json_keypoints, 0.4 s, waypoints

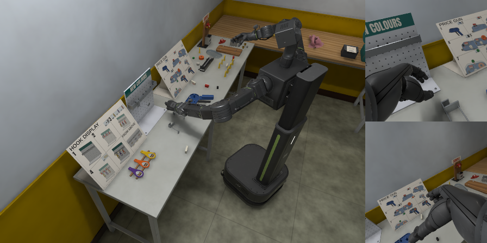R 431 -7 403, 28 79 -54, 93 -37 -7, 81, tips 13 -10 103, 18 89 104, 3 90 105, -11 90 102, -24 88 86. L 471 507 95, 44 -32 -84, -87 -38 -32, 31, tips 13 -31 105, 18 -74 106, 3 -75 106, -7 -28 56, -17 -29 51. Base. Camera -505 1230 1154, 55 -45 -70, -64 -77 0
{"right": {"points": [398.3, -102.1, 468.5, 384.8, 11.8, 407.1, 477.9, -25.6, 399.6], "thumb": [12.5, -10.4, 103.3], "index": [17.8, 89.0, 104.3], "middle": [3.3, 89.6, 105.3], "ring": [-10.6, 89.9, 102.2], "little": [-23.7, 87.8, 85.8]}, "left": {"points": [417.2, 545.2, 195.3, 448.4, 497.4, 86.6, 492.8, 516.6, 102.9], "thumb": [12.6, -30.9, 104.8], "index": [18.1, -74.2, 105.6], "middle": [3.3, -74.9, 105.5], "ring": [-7.4, -27.8, 56.4], "little": [-16.6, -28.8, 51.1]}, "base": [0.0, 0.0, 0.000]}

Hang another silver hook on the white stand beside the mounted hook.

{"right": {"points": [398.6, -102.2, 468.1, 385.2, 11.7, 406.7, 478.3, -25.7, 399.3]}, "left": {"points": [412.4, 516.9, 122.1, 452.2, 464.2, 18.7, 492.8, 490.5, 33.3], "thumb": [12.6, -31.0, 104.8], "middle": [3.3, -75.0, 105.5], "ring": [-7.4, -28.0, 55.9], "little": [-16.0, -28.4, 51.4]}, "base": [-0.1, -0.1, 0.000]}
